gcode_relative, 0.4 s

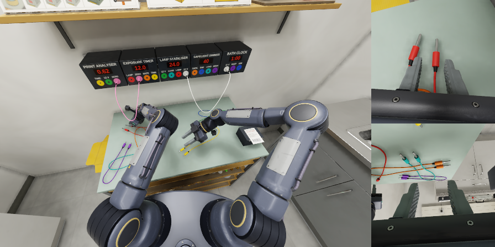R 423 1 147, -21 75 -63, -96 -27 0, 42. L 629 392 55, 14 67 -73, 98 -22 0, 33. Base. Head 0 50. Camera 52 0 741, 64 0 -77, 0 -100 0

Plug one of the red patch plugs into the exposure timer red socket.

T1 G91 G1 X-0.5 Y2.1 Z-1.0 A0.3 B0.2 C-0.5 S42.1
T2 G91 G1 X3.7 Y0.9 Z-0.1 A-0.2 B-0.1 C0.5 S32.7
